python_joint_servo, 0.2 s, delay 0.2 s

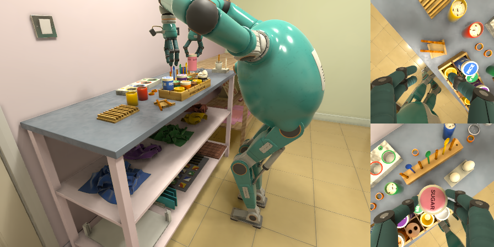R joints 145 41 -90 105 -76 92 34, 449 -11 1030, 29 -21 -93, -55 -84 1, 48, tips 0 -33 145, 12 33 147, -12 32 147. L joints 97 108 -46 120 -63 103 2, 370 359 1043, 0 0 -100, 75 -66 0, 61, tips 0 40 145, 12 -38 147, -12 -38 147. Torso joints 399. Base. Camera -127 1149 1167, 44 -80 -41, -88 -47 -3
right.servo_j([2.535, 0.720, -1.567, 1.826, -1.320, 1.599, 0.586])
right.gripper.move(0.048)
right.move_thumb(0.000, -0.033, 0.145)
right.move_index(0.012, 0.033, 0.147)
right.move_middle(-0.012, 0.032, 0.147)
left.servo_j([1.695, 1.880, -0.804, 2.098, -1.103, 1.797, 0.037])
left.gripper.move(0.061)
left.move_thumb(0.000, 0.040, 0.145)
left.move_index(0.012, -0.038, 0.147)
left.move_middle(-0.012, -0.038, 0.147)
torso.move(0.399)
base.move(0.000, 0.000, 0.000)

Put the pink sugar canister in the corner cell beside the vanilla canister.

right.servo_j([2.488, 0.686, -1.591, 1.878, -1.371, 1.550, 0.660])
right.gripper.move(0.033)
right.move_thumb(0.000, -0.016, 0.141)
right.move_index(0.012, 0.019, 0.144)
right.move_middle(-0.012, 0.020, 0.144)
left.servo_j([1.695, 1.882, -0.804, 2.100, -1.102, 1.796, 0.037])
left.move_thumb(0.000, 0.041, 0.146)
